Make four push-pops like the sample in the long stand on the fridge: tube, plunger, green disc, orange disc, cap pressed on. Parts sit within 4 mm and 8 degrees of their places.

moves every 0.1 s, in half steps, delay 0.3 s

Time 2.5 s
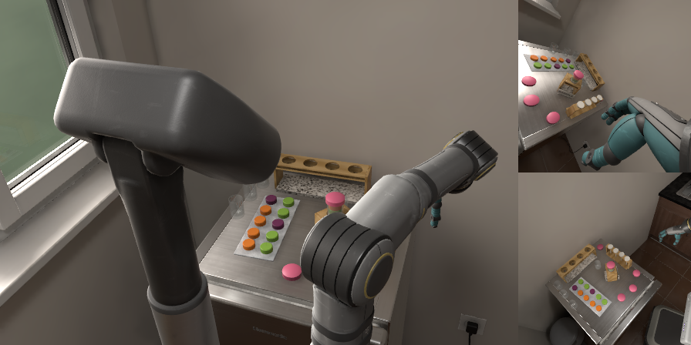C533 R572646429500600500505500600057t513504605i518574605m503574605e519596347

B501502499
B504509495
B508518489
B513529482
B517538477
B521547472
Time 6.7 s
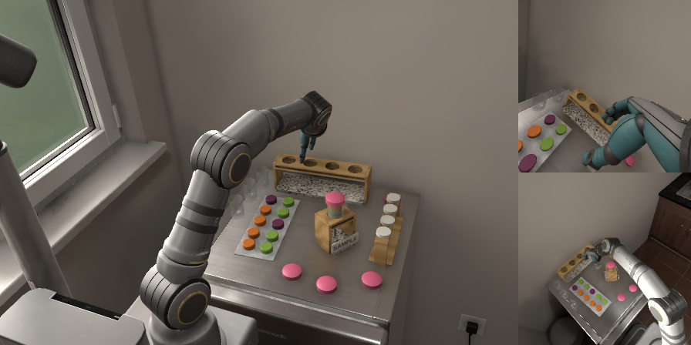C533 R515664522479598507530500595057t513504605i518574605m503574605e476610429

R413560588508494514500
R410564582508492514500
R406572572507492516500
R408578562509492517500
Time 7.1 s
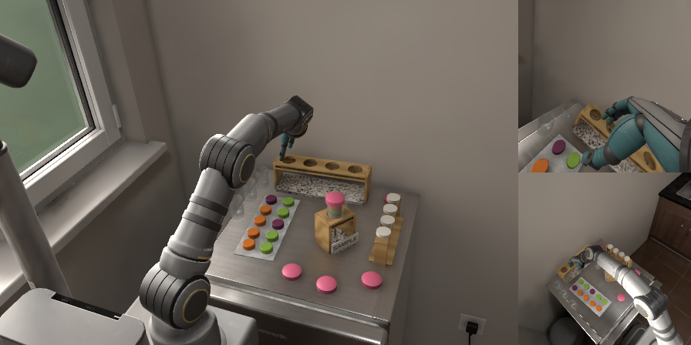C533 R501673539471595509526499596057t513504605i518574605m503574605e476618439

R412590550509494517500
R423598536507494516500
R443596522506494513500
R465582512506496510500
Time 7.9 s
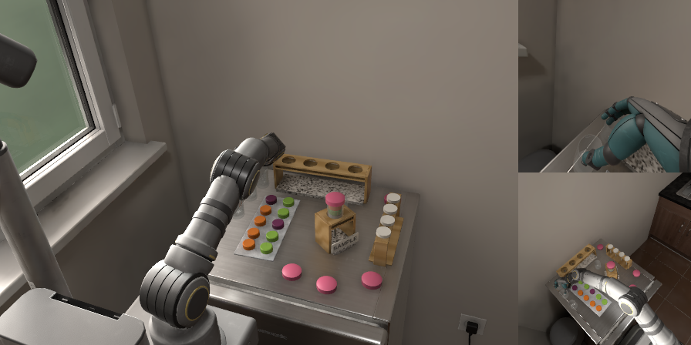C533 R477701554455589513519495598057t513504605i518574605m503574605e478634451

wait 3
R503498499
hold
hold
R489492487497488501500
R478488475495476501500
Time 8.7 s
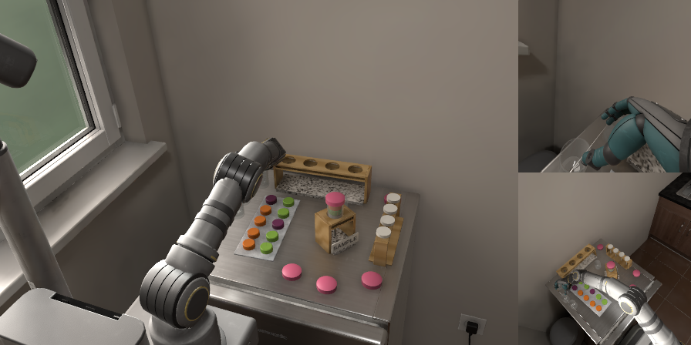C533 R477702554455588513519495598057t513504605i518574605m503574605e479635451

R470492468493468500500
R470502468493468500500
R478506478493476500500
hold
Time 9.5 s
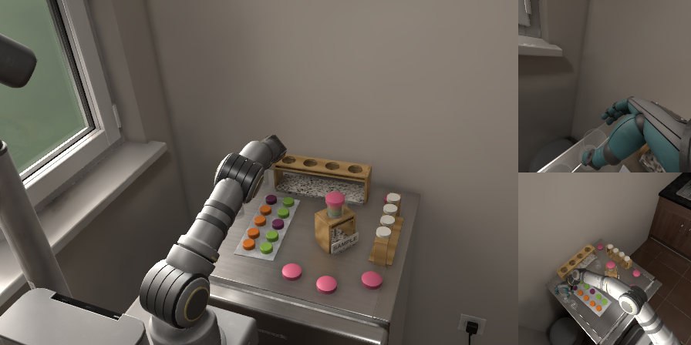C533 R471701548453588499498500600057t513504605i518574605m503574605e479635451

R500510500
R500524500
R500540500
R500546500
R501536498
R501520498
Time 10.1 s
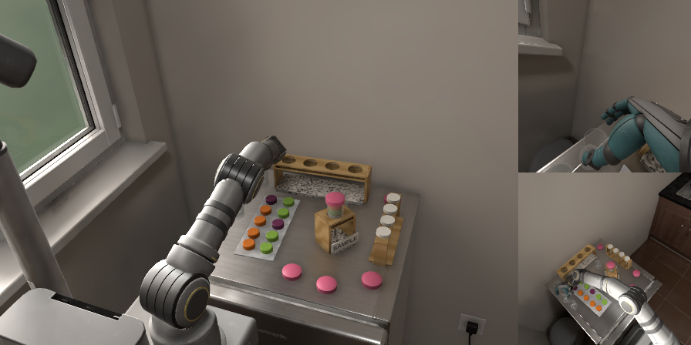C533 R471704548453588499498500600057t513504605i518574605m503574605e480637451

hold
hold
hold
R502500501t500502500i500498500m500497500
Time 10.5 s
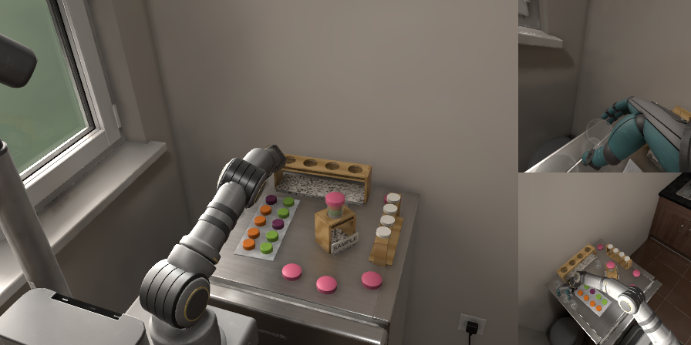C533 R471709548453588499498500600057t513504605i518574605m503574605e480639452

Rt500504500i500496500m500495500
R500502500i500496500m500495500
Rt500504500i500495500m500495500
Rt500504500i500495500m500495500
Ri500495500m500495500
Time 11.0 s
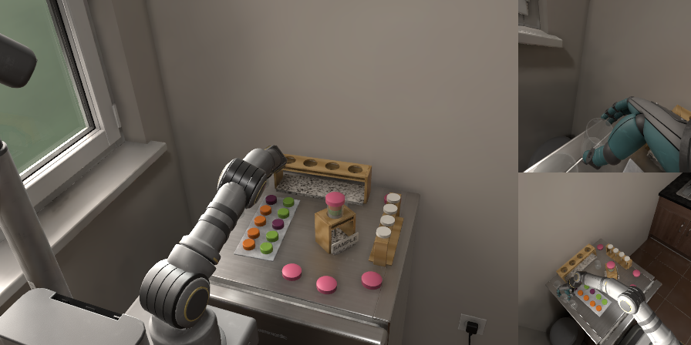C533 R471710549453588499498500600050t513507605i518571605m503570605e480639452

Rt500504500i500495500m500495500
R502494501t500504500i500495500m500495500
R503478499502504501500t500504500i500495500m500495500
R503456499502508501500t500499500i500497500m500500499
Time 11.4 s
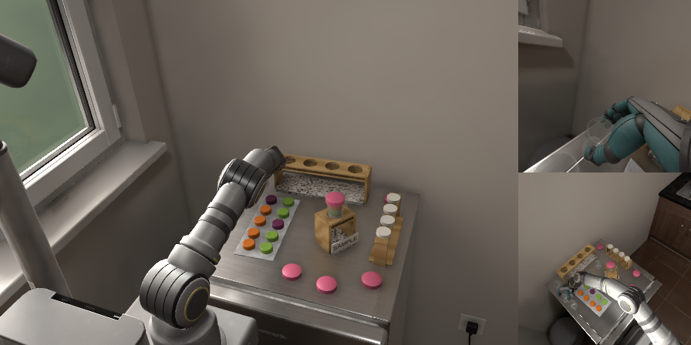C533 R471710548453588499498500600041t513511605i518565605m504564605e480639452

R512434500501520503500t500513498i500492498m500496498
R523424500502532504500t502527494i499485496m500492497
R538424502502542504500t503537488i499479493m500488496
R551430504502544504500t503535489
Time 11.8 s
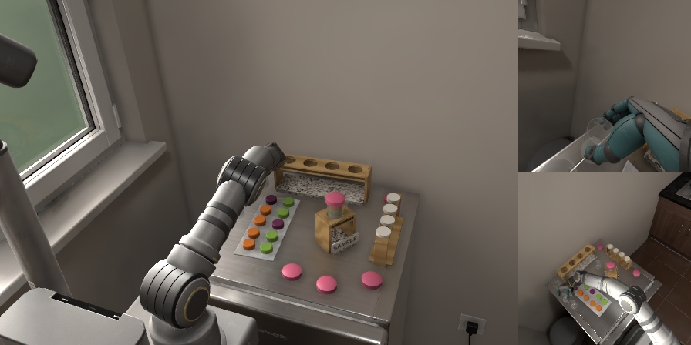C533 R471704549453588502503499600038t513511605i518561605m503562605e480635450

R560438508501544505500t503535488i500477493m501486496
R568446510501544505500
R573452510504544505500
R576458510504544505500
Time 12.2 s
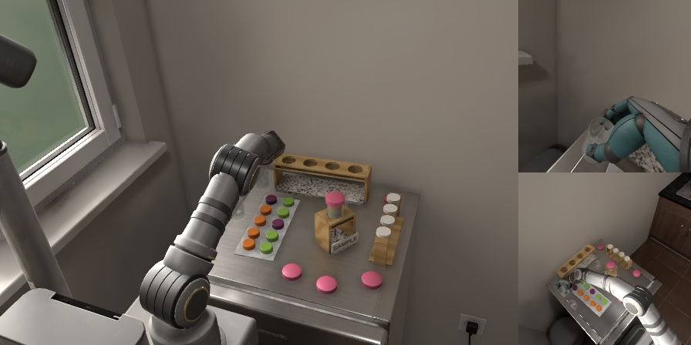C533 R479692550453587515528499596034t513514605i518561605m503562605e478626446

R577464511504544505500
R582466511502544504500
R582472511502544504500
R583476512502546504500
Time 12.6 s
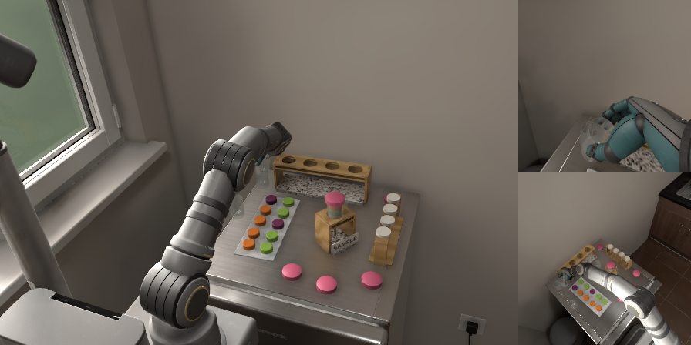C533 R491684552455585529552498585034t512514605i520560605m504562605e475623445

R583482512502546504500
R582486514503546502500t505535488
R582492514503544502500
R581500513502544504500
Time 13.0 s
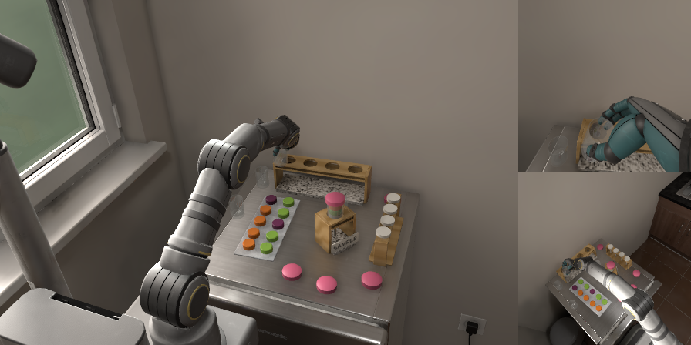C533 R506680554463583541573499569034t512514605i520560605m504562605e473624447

R573514510502542504500
R558526509502538504500
R535524507503524502500
hold
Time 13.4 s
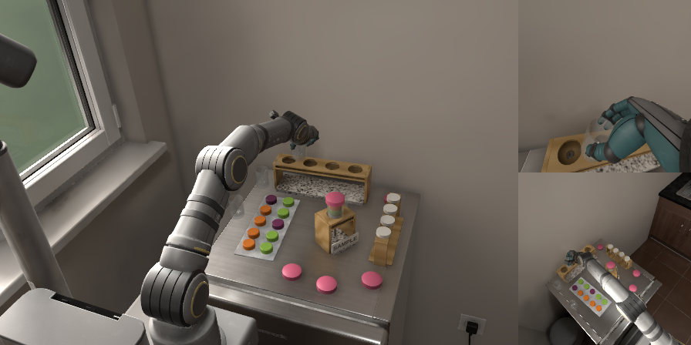C533 R520679557473582551588500547034t513514605i520560605m504561605e471630452

R506502501501504498500
hold
R501500498
hold
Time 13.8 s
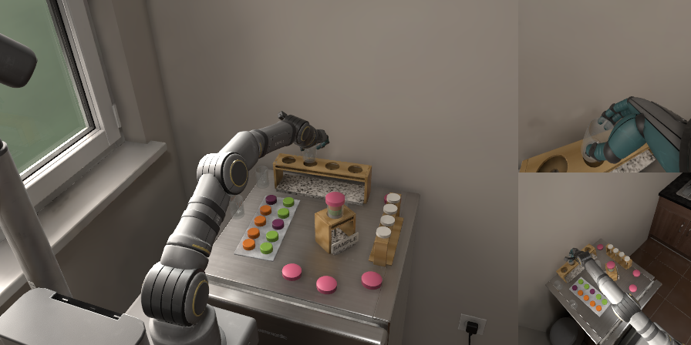C533 R525683558477581555593500538034t513514605i520560605m504561605e471635455

hold
R502502501495504501500
R501506503489508503500
R501516503489508503500
R499522502493506500500
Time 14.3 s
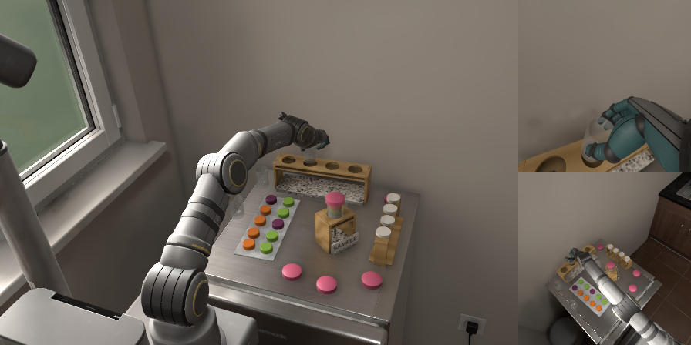C533 R525683558478581554593500537034t513514605i520560605m504561605e470635455

R502520497t505535487i497477492
R503512495
R504508498494500499500
R501508503488500497500
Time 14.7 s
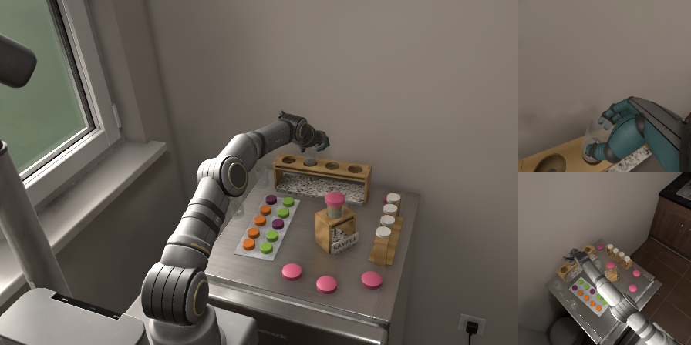C533 R525686558480584551594503533034t513514605i520560605m504561605e470639457

R498512508484500495500
R496512507487500495500
R497510505490500497500t501535487i499477492m500488496
R499504502
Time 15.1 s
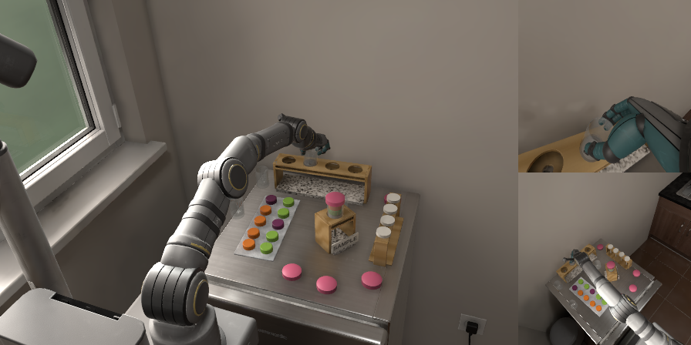C533 R525688558481586547594503533034t516514604i518561605m504560605e471643458

hold
Rt500535488
hold
Rt499527493i500482495m501491498
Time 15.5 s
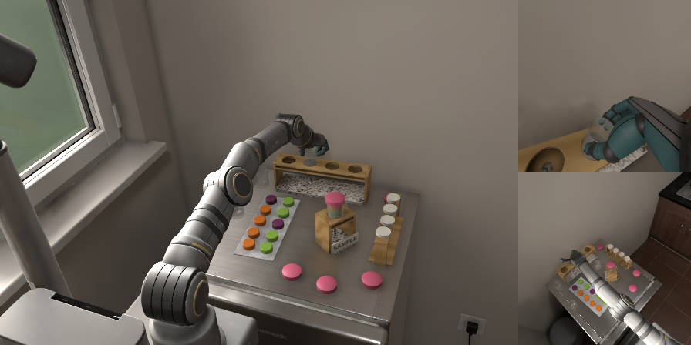C533 R525689559483589542594503533034t516514604i517561605m503560605e472648459

Rt500510499i500494499m500497500
R501506498t501500500i500501500m500501500
Rt501499500i499502500m500501500
Rt500499500i499502500m500502500
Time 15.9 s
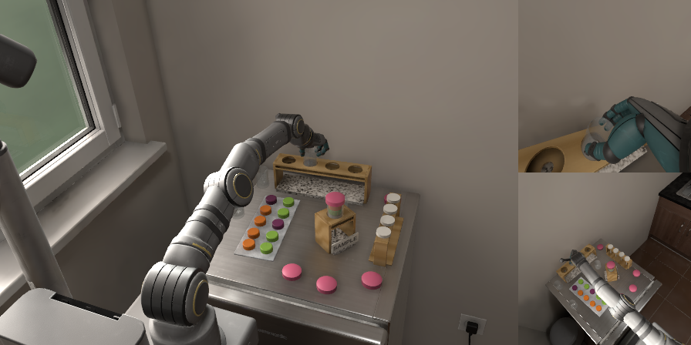C533 R525689559483589542594503533035t515513605i518561605m503561605e472648459

Rt500499500i500502500m500502500
R500496500t499496500i500505500m500506500
R500476500500498500500t498492499i500510500m500511500
R495452501501494498500t497493500i500509500
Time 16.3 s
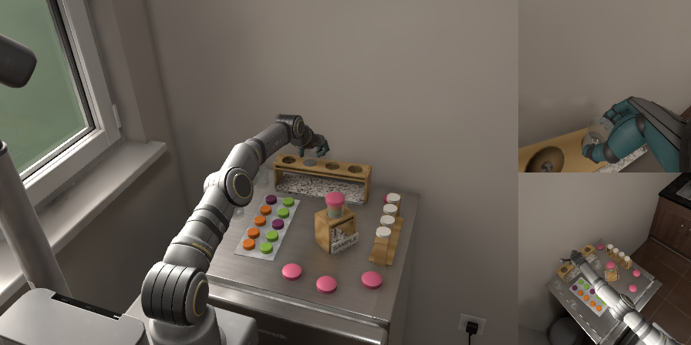C533 R525689559482589542594503533040t516511605i517563605m503563605e472648459

R464436509500482496500t498496500i501506500
R429436521501468491500t498499500m501502500
R395462533502460489500t499501500
R381492536502456489500
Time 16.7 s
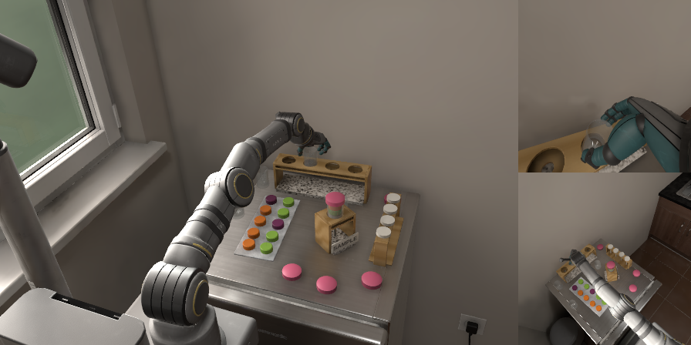C533 R524685559482589542594503535056t514504604i517573605m503573605e472646458

R376528536502456489500
R382550535500454488500
R396574531500456488500
R412588527500456488500
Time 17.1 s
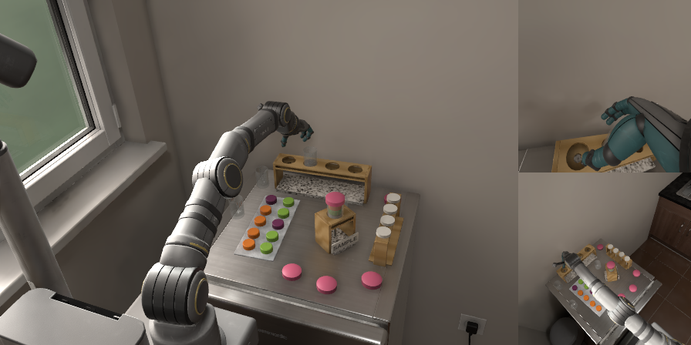C533 R507680564478590538583497555057t513504605i518574605m504574605e464638458

R440592518501462491500
R466580510501470494500
R488552505502482497500
hold
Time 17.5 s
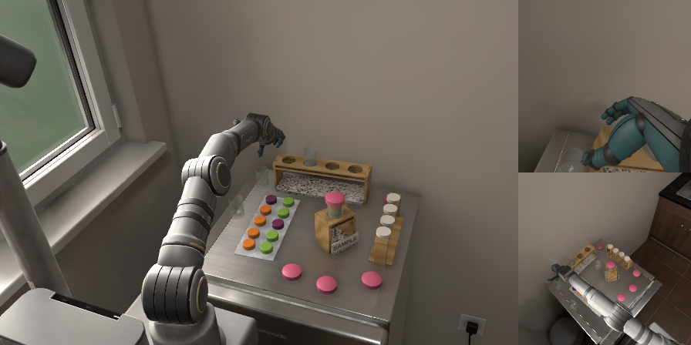C533 R489692570476592532566491575057t513504605i518574605m504574605e461641460

hold
hold
R502502492500488500500
R501506487500480500500
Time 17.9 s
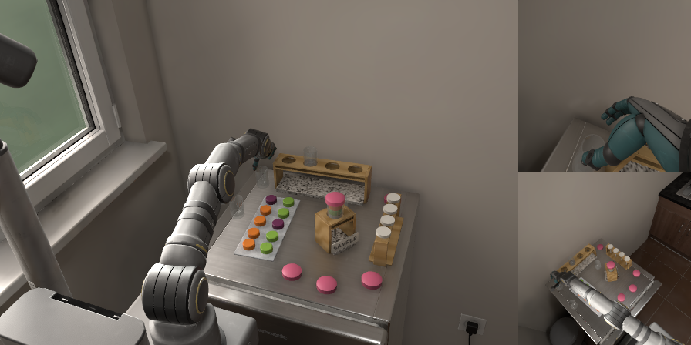C533 R486701571475592530557489582057t513504605i518574605m504574605e463645461

R503522488500480500500
R501536494
R501544498
R498538499
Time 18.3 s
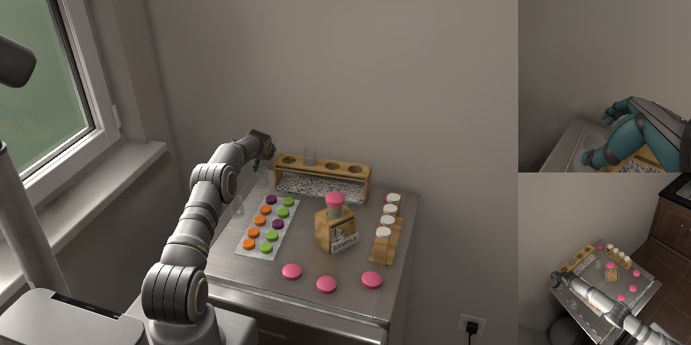C533 R486702570473592528551489585057t513504605i518574605m504574605e466644460

R501522498
hold
hold
hold
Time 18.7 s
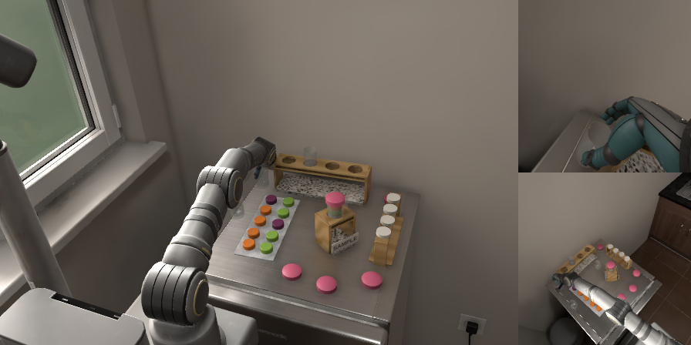C533 R486709569472592527548490587057t513504605i518574605m504574605e467648460

Rt500503500i500498500m500497500
R500500500t500505500i500496500m500495500
Ri500496500m500495500
Rt500505500i500496500m500495500
Rt500504500i500495500m500495500
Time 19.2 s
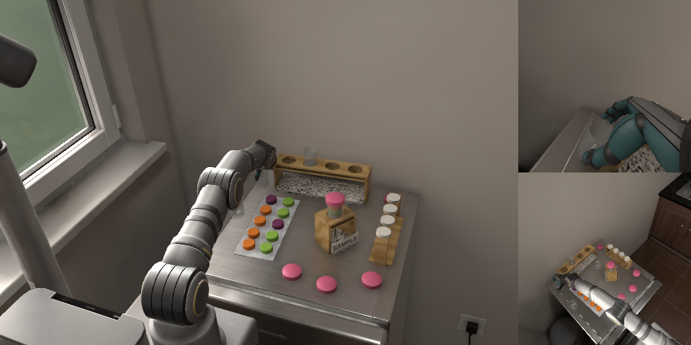C533 R486709569472592527548489587053t513506605i518572605m504571605e467648460

Rt500504500i500495500m500495500
Rt499504500i500495500m500495500
R503496499t499504500i500495500m500495500
R503478499t500499500i500495500m500499500
